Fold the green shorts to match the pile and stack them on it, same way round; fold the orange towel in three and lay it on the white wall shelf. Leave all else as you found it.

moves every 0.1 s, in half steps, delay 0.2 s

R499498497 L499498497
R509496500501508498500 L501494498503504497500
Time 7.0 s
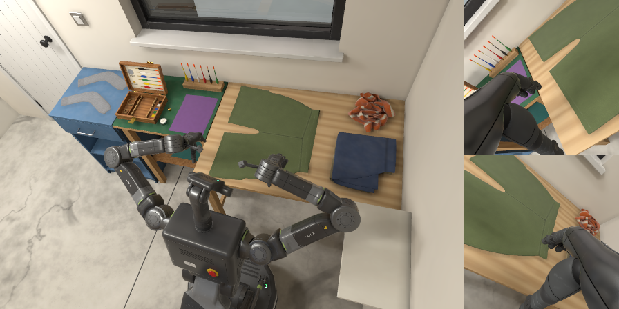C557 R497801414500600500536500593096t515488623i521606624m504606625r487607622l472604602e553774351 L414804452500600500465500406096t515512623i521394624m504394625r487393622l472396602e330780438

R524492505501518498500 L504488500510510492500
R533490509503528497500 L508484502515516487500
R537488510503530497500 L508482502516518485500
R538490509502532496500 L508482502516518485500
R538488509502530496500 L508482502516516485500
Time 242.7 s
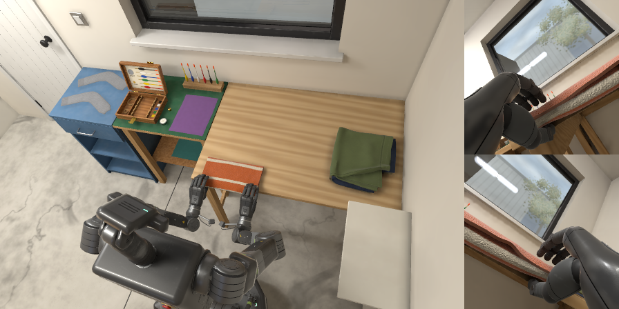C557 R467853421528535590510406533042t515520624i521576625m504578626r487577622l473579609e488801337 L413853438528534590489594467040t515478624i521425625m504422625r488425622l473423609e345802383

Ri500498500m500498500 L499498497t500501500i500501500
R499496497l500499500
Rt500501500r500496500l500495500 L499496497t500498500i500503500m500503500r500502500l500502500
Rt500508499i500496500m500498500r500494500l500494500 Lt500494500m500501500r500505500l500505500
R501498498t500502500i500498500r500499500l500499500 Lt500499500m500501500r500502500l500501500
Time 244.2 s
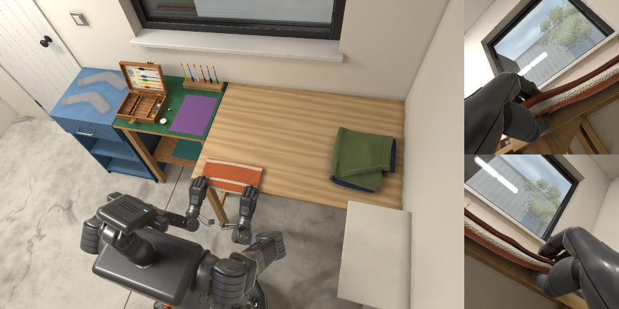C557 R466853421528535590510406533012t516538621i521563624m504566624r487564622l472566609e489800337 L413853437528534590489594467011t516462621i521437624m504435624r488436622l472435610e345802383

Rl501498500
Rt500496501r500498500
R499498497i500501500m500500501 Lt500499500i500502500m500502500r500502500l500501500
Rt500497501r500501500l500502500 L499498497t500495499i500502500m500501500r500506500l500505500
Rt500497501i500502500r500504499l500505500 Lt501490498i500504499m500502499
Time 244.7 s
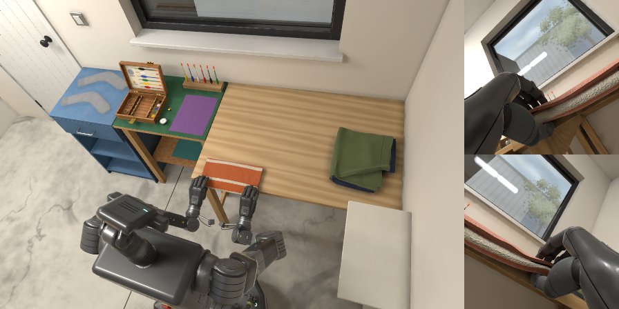C557 R466853421528535590510406533017t515532623i521563625m504565624r487562622l473563609e489800337 L413853437528534590489594467028t515475625i521432625m504432625r488431622l472430610e345802383

Rt500497501i500502500m500501500r500505499l500506500 Lt501487497i500505499m500502499l500504500
Rt499500500i500501500m500499500r500501500l500501500 Lt501488497i500506499m500503499r500502499
Rt500505499i500498500r500495500l500495500 Lt501484494i499509497m500505498l500501500
R499496497t501510498i500495499m500497499 L501496498t501485495i499509497m500505499r500502500l500502500
Rt501513497i500493499m500497499 Lt501490497r500502500e504496506
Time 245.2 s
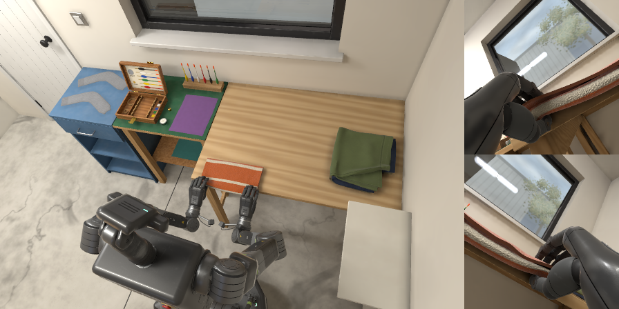C557 R466853420528535590510406533022t515529624i521566625m504566625r487566621l473568609e489800337 L413853437528534590489594467012t516462622i521436625m504435624r488437622l472435610e345802383

R501498498t501509498i500495499 L499498497t501494499i500506499
Rt500503499i500498499r500498500l500499500 Lt500497499i500505499r500502500l500502500
Rt500499500i500499500l500498500 Lt500500501i500504500m500502500r500502500
Rt500498501m500499500r500498500 Lt500502501i500503500r500503500l500502500
Rt500502500i499497500m500498500 Lt500498500i500505499m500503500
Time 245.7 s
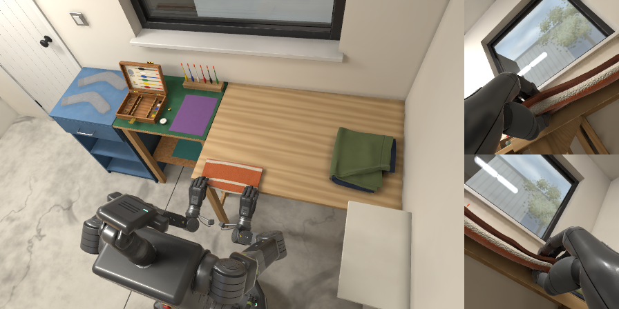C557 R466852420528535590510406533009t516538622i521562625m504563625r487560622l473562609e489800337 L413852437528534590489594467007t516458621i521437625m504437624r487439622l472438610e345801384

R499498497t501508497i499495498m500497499 Lr500503500l500502500
Rt501516494i499490497m500494498r501498500l500499500 L501498498t501491497i500508498m500504499
R501496498t502517493i500489496m500494498 L499498497t501487495i500510497m501505498
Rt502517493m500493498 L499498497r500502499l501501500
R501498498 Lt501490496r500502499
Rt502514494r500498500l500499500 Li499508498
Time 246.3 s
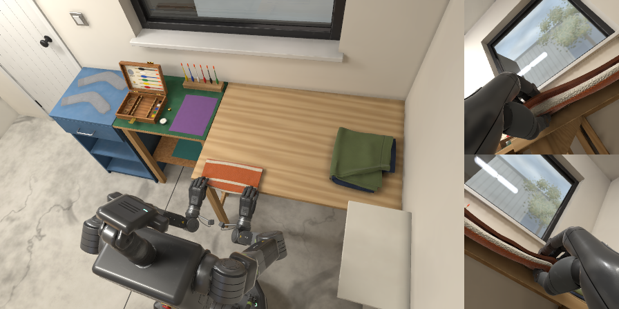C557 R466852420528535590510406533005t516541622i521560625m504562625r488558622l473559609e490800336 L413852437528534590489594467006t516459622i521439625m504438625r487441622l472440610e345801384

Rt503523489i499484494m501492497 Lt502483493i499513496m500507498
R499498497t503525488i499483494m501491497 L499498497t503476488i499517494m500509497
Rt503525487m501491496r500498499 Lt503474486i499518493m500509496r500502500l500501500
Rt503525487i499482493m500490496l500499500 Lt503474486m500510496
Rt503526487r500497499
Rl500499500 Li500518493r500502499
Ri498481493m501489496l500499500 Lt504474487i500519493l500501500
Lr500502499
Rt503526486l500499500 Lm501510496
Rt504527486i500480492r500497500l500499500 Lt503474486m501511496r501503500l500501500
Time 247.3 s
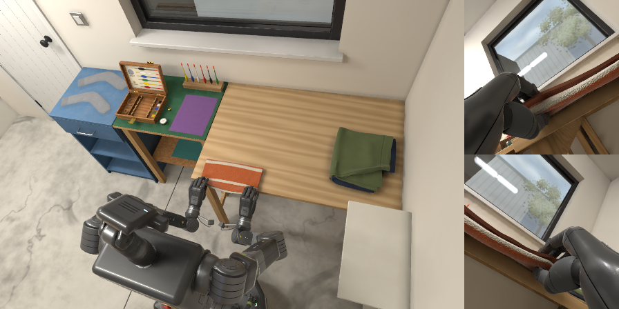C557 R466852420528535590510406533003t516542622i521561625m504561625r487557622l472557609e490800336 L413852436528534590489594468003t516457622i521439625m504439625r487443622l473442610e344801384

Li498520492
hold
Rm500489496
hold
R500498500 L500498500
R500486500497500501500t503528485m501489495l500499500 L502486501496500500500
R501472503494500504500 L503472503493500501500
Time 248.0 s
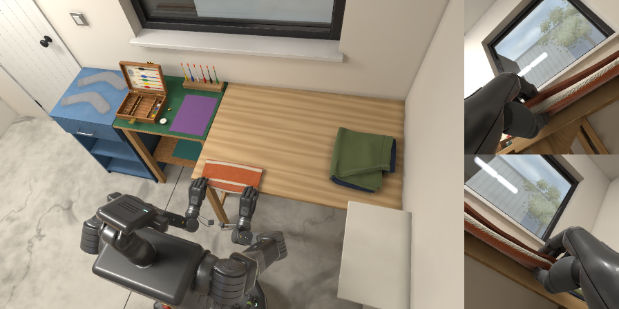C557 R466852420528534590510406533003t516542622i522560626m503560626r487556623l472556609e490800336 L413852436528534590489594468003t515457622i520439625m504439625r488444622l473444610e344801384

R502464505492500503500r500498499 L502464505490500502500
R503462508490500502500 L501462507489500504500
R505458513489500504500 L503458512489500504500
R507454519489500504500 L507454519489500504500
R510452522488500503500e536462512 L509450524489500504500
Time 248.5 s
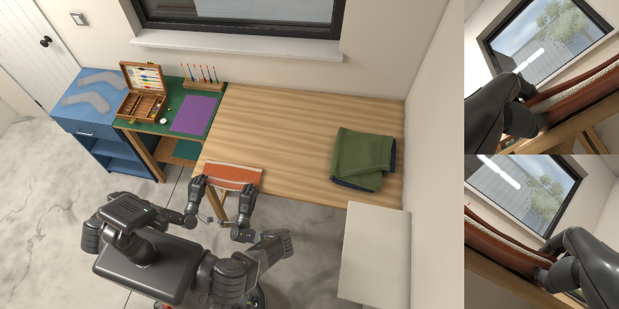C557 R466846421527540588512408538003t516542622i522560626m504560626r487554622l472555609e497796337 L413846437527540587488592462002t515457622i519439625m504440625r488445622l473444610e339797387

R509452524488500503500e534460513 L509452524488500503500
R507450523487500505500e532462512 L507450523488500503500e482464529
R508450521489500504500e529464509 L508450521488500503500
R506448520489500504500 L506448520489500504500t504473486
R507446519490500502500 L507446519490500502500
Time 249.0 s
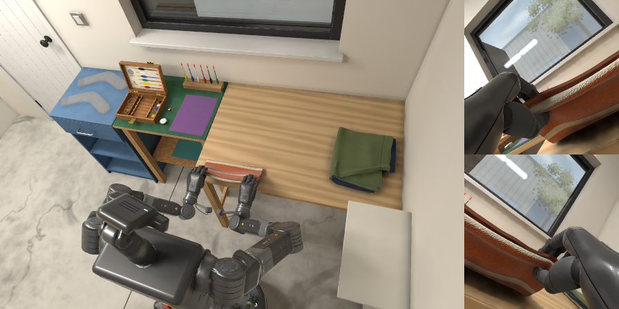C557 R468835426526550583515414548003t516542622i522560625m504560626r487554622l472555609e505787339 L415835443526550583485587452002t515457622i519439625m504440625r488445622l473444610e333789394

R505446518492500503500 L505446518492500503500
R506446516492500503500 L505444518492500503500
R505444518491500505500e522462510 L505446518492500503500
R508444517490500502500e522458510 L506444516490500502500e489464519
R504438511493500501500e521460507 L504438511492500503500e489462519
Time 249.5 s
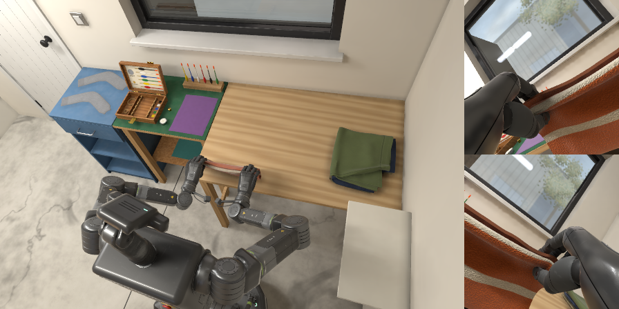C557 R470823431524558578517418555003t516542622i522560625m504560625r487553622l472555609e512779341 L416823448524558578483582445002t515457622i519439625m504440625r488445622l473444610e329781398

R501432503495500502500e522462501 L503430503495500502500e486462516
R501426498e520462500 L500426500e483466512
R501424498497500501500e520462500 L499424497497500501500e486466511
R501426498497500501500e517462501 L499426497497500501500e486466511
R501426498496500500500e517462501 L501426498496500500500e489466510
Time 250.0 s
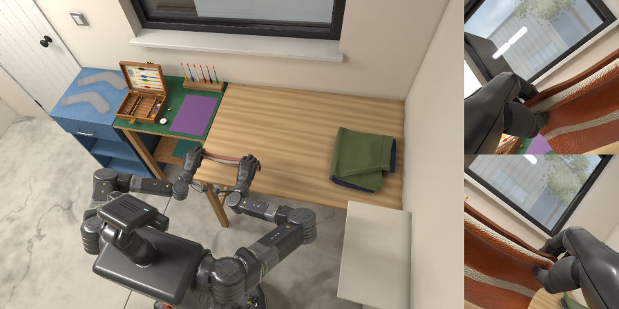C557 R471807434523563574519422560003t516542622i522560625m504560625r487553622l472555609e517769342 L417807451523563574481578440002t515457622i519439625m504440625r488445622l473444610e326772402

R500426500496500500500e514462502 L500426500495500502500e491464511
R501426498497500503500e513462501 L500426500e492464512
R499426497497500503500e512460503 L501426498497500501500e493464510
R499430497497500501500e510462502 L499430497497500501500e496466509
R501456498 L499454497
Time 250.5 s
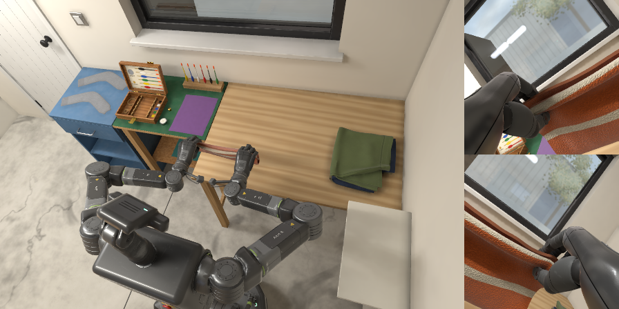C557 R471789434522566572520425563003t516542622i522559625m504560625r487553622l472555609e521759343 L417789451522566572480575437002t515457622i519439625m504440625r488445622l473444610e323763405

R501482498
hold
hold
hold
hold
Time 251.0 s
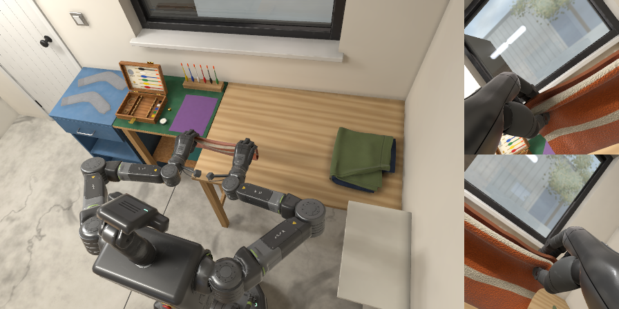C557 R471780434522567571520426564003t516542622i522559625m504560625r487553622l472555609e522754343 L417780451522567571480574436002t515457622i519439625m504440625r488445622l473444610e322759406

hold
R499496497
hold
hold
B501501496
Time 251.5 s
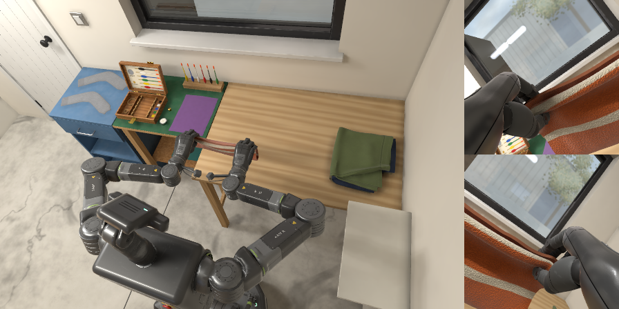C557 R471780434522567571520426564003t516542622i522559625m504560625r487553622l472555609e522754343 L417780451522567571480575436002t515457622i519439625m504440625r488445622l473444610e323759406

B503502489
B506503482
Lm500510496 B508504476
R500500500 B510505469
B512506462
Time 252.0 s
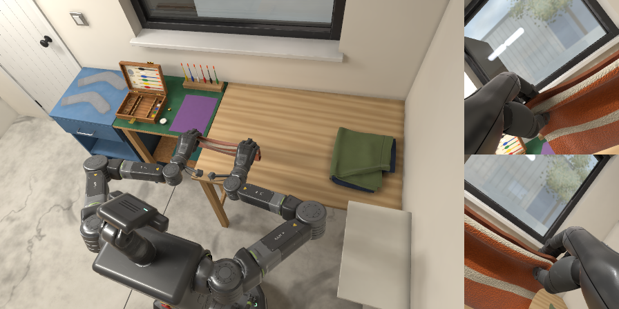C557 R474780433524567570522425563003t516542622i522559625m504560625r487553622l472555609e523754341 L421780451524567571478575437002t515457622i519439625m504440625r488445622l473444610e325759410

Ll500501500 B514506455
B515507449
B517508445
B519509440
Lm501510496r500501500 B520510435
